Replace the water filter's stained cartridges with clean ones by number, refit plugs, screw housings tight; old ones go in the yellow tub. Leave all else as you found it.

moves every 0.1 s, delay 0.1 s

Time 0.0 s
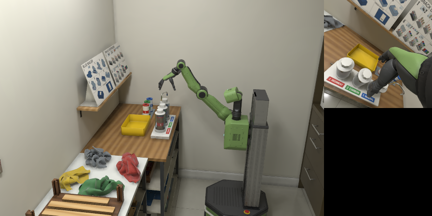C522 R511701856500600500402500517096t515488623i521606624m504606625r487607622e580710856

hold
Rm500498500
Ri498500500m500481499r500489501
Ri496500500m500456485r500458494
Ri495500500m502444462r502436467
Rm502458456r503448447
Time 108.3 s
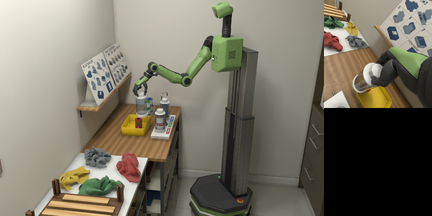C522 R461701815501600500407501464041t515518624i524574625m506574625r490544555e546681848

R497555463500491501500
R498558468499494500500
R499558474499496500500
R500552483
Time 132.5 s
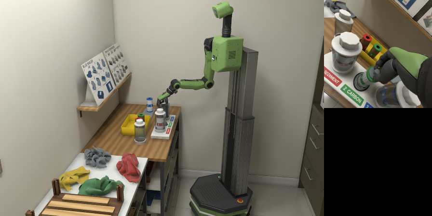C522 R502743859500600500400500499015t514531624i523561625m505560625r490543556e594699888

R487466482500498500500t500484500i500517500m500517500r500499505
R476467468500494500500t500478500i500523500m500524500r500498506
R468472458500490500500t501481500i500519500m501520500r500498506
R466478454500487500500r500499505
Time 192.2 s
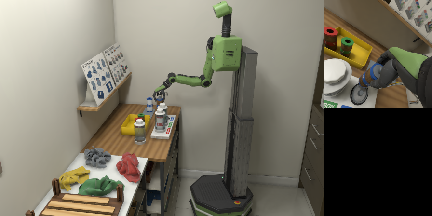C522 R492734885500600500403500526048t515511625i524574626m506574625r490540559e588697893

R441495479500492500500
R448507479500492500500r500501499
R458517481500493501500
R476515488500495501500
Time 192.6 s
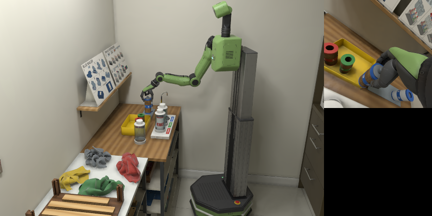C522 R468733877501600500401501516048t515511624i524574626m506574625r490541557e565691882

R492506496r500501499
hold
hold
hold
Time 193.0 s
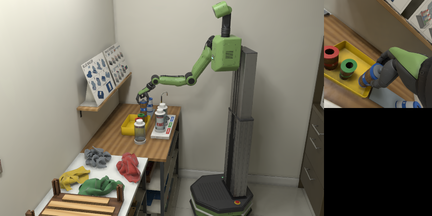C522 R462737874500600500401500511048t515511624i524574626m506574625r490543556e559688879

hold
hold
R500501500
hold
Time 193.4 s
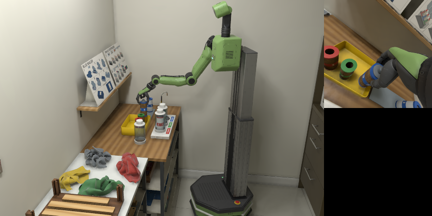C522 R462737874500600500401500511048t515511624i524574626m506574625r490543556e559688879

hold
R500499500
hold
R500509500
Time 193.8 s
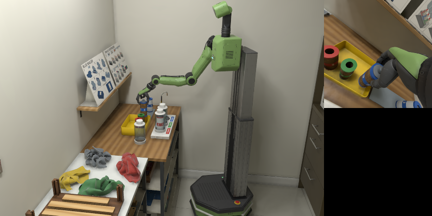C522 R462737874500600500401500511048t515511624i524574626m506574625r490543556e559688879

R500526500500499500500
R501538500
R500538500500499500500
R500531500500499500500
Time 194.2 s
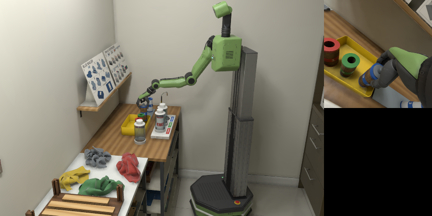C522 R462749874500600500401500510048t515511624i524574626m506574625r490543556e559688879

R500523499
R501515500500499501500
hold
hold
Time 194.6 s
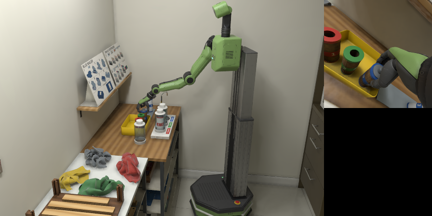C522 R462757874499600500400499509048t515511624i524574626m506574625r490543556e556686877

hold
hold
R500502500t501512499i499494499m500494499
Rt499500500i500499500m500499500
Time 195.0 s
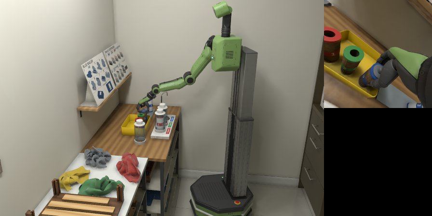C522 R462757874499600500400499509048t515511624i524574626m506574625r490543556e556686877

Rt500499500i500502500m500502500
R501499500500500499500t500498500i500503500m500503500
R501484501500501499500t500497500i500504500m500504500
R501469506500503500500t500493500i500511500m500510500r500499502
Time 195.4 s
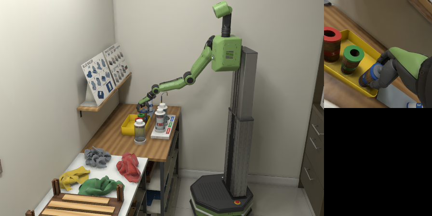C522 R462757874500600500400500509053t515509624i524577626m506577626r490543556e556686877

R504465524500508501500t500488500i500517500m500516500r500499505
R509473544500514500500t500493500i499514500r500499505
R511484557500518500500t500498500r500499506
R510492562500520500500r500499505
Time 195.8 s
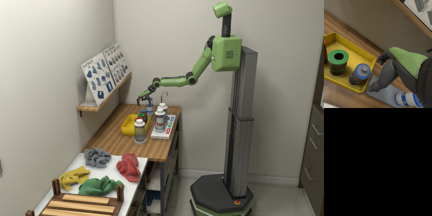C522 R464744886500600500403500523079t515499625i524593626m506592626r490542561e561689884

R510496564500520499500r500499504
R510496564500521500500
R511498564500521500500i500499500r500500501
R509498564500521500500r500500501
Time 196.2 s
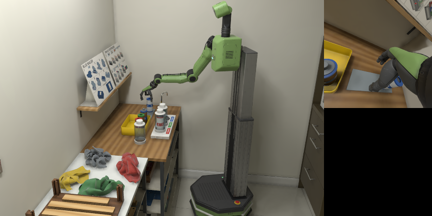C522 R469743912500600500414500550078t515500625i523594626m506594626r490540565e564687897

R506500565500520500500
R505504563500518500500
R505508552501514500500
R506510539500509500500
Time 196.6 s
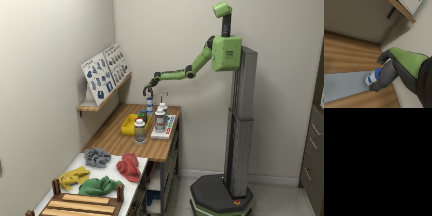C522 R471744938500600500431500572078t515501625i523593626m506594626r490541566e561681907

R505507522500504500500
R503502510
R501500502500500500500
hold
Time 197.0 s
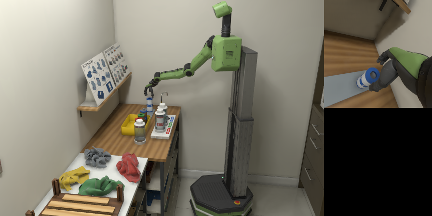C522 R472746946500600500435500576078t515501625i523593626m506594626r490541566e558678910

hold
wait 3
R501499499
hold
R501499500500500500500
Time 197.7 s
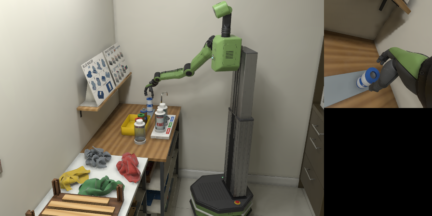C522 R473746945500600500435500576078t515501625i523593626m506594626r490541566e558678910

hold
hold
R500506500500499500500t500503500i500498500m500496500
R500513500500497500500t500504500i500497500
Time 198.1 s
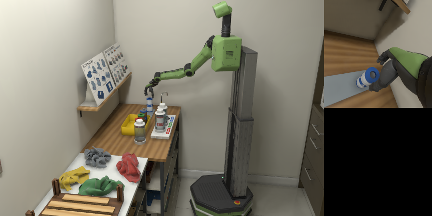C522 R473746946500600500435500576077t515501625i523593626m506593626r490541566e559678910

R500518500500496500500t500504500m500496500
R500519500500495500500t500504500i500497500m500495500
R499516500500496500500t500504500i500497500m500495500
R500512500500497500500t500504500i500497500m500495500
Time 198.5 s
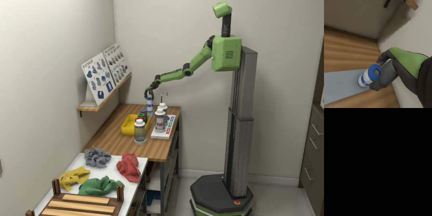C522 R473754946500600500431500572068t515505625i523589626m506588626r490541566e556677908

Rt500504500i500497500m500495500
R501502500t500504500i500497500m500495500
Rt500504500i500497500m500494500
Rt500504500i500497500m500494500
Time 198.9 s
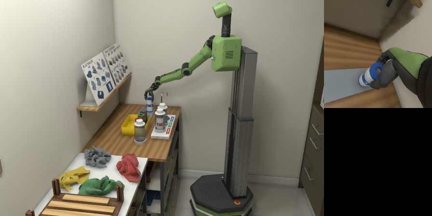C522 R473756946500600500429500571058t515510625i523585626m506581626r490541566e553676907

Rt500504500i500497500m500494500
Rt500499500i500496500m500494500
Ri500496500m500499500
Ri500496500m500500499
Ri500495500
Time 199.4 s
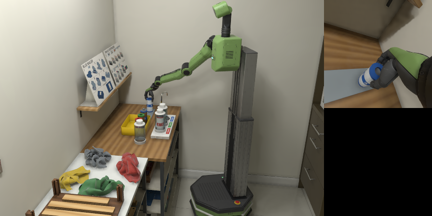C522 R473756946500600500429500571054t515510625i523580626m506576626r490541566e553675907

Ri500495500
Ri500494500
Rt500505500i500498500m500498500
Rt501514499i500495499m500494499r500500498
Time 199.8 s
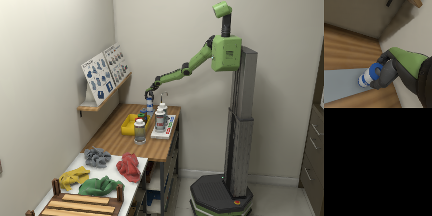C522 R473756946500600500429500571052t515509625i523576626m506577625r490541566e553675907

Rt501523497i499492498m500491498r500500497
Rt502523496i499489497m500491497
Rt502524496i499487497m500488497r500500497
Ri499486498r500500497
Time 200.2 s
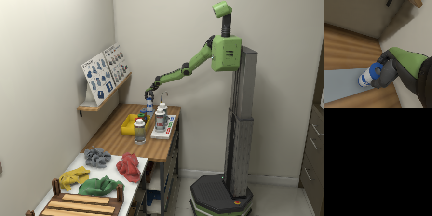C522 R473756946500600500429500571048t515513624i524576625m506575625r490541563e553676907

R500498499
R500488496500502500500r500500497
R502478491500503500500
R505474476500501500500
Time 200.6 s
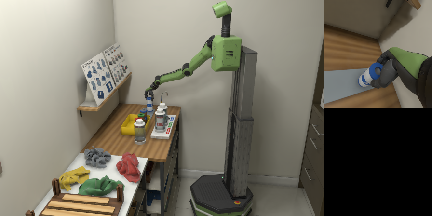C522 R473753945500600500431500572048t515512624i524576626m507575625r490541560e555677907

R509475462500497500500m499489497r500501497
R512477449500492500500
R513479442500487500500
R515482437500484500500r500501499
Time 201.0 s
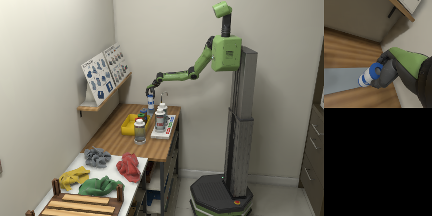C522 R477743929500600500426500567048t515512624i524576626m506574625r490542557e567684908

R517484436500482500500
R524487439499482500500
R534490444499483500500
R544495452500484500500
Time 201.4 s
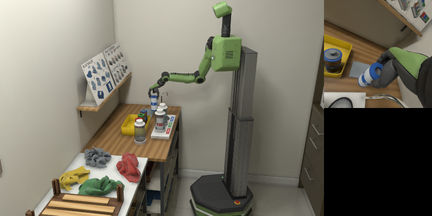C522 R485737905500600500412499548048t515512624i524576626m506574625r490542556e579692903

R550500459500485499500
R544509469499488499500
R529519479499490500500
R514520488499493500500
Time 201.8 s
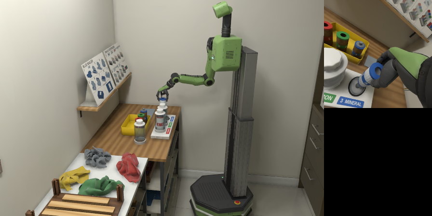C522 R504738890500600500405500530048t515512624i524576626m506574625r490542556e597696900

R505513494
hold
R500501499
hold
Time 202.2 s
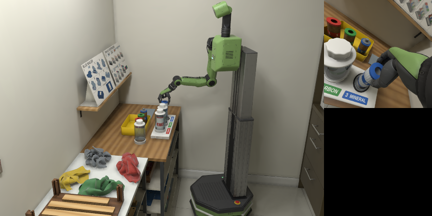C522 R506742888500600500403500526048t515512624i524576626m506574625r490542556e602697898

hold
R500503501
R500506502
R500511501500499500500
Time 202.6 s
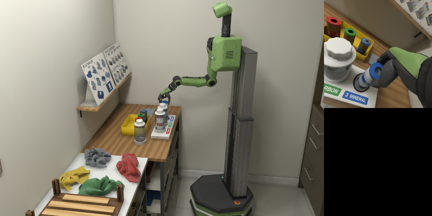C522 R506743888500600500403500526048t515512624i524576626m506574625r490542556e602697898

R500513500
R501514500500498500500t503523496r500501500
R501512500
R500508500
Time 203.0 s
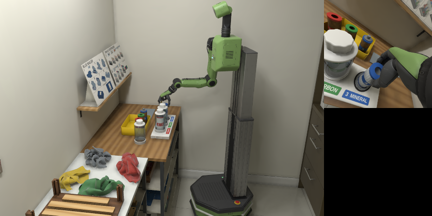C522 R506749889500600500403500524048t515512624i524576626m506574625r490543556e602697898

R500505500
hold
hold
R500501500t502518498i498490498m500492498
Rt500506500i499497500m500497500
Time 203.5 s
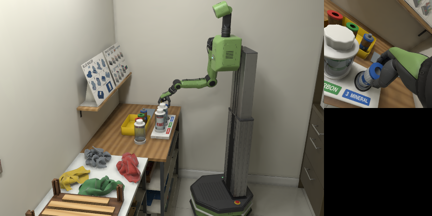C522 R506751889500600500403500524048t516512624i524576626m506574625r490543556e603698897

Rt500499500i500501500m500501500
R500498500t500498500i501502500m500502500
R499483499500501500500t500497500i501503500m500504500
R494468498500503500500t500496500i500504500m500504500
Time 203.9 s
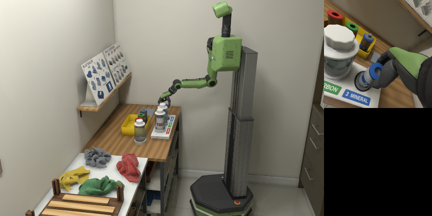C522 R506750889500600500403500524052t516510625i524577626m506576625r490543556e602698897

R476464493500502500500t500493500i500511500m500511500r500498504
R456471487500499500500t499495500i499509500m500510500r500499505
R442484481500496500500t499499500r500499505
R438497479500494499500r500499505
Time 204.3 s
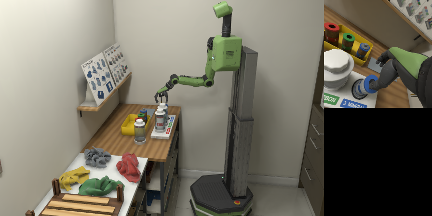C522 R497738886500600500403500526067t516504625i524587626m506585625r490542559e593697895

R439507479500492500500t500502500r500499505
R443512480500492501500r500499504
R453515482500493501500
R464513485500495501500
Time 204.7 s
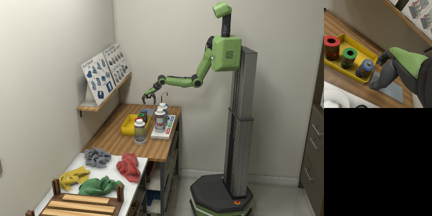C522 R472739878501600500401501516068t515505625i523588626m506588625r490541565e569693883

R479509492500497500500
R492504497
hold
R501500500500500501500
